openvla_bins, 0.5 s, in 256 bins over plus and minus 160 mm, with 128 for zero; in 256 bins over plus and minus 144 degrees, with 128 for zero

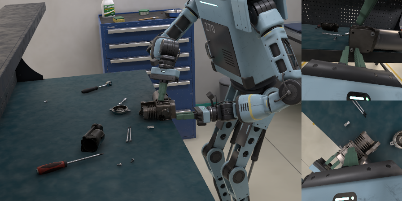R 43 -11 1793, -16 99 -5, -90 -13 42, 0. L 116 66 1803, -99 8 -7, -8 -19 98, 18. Base. Camera 697, -5 -94 -34

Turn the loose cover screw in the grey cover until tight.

128 128 128 128 128 128 0 128 127 128 183 124 132 41 128 128 128
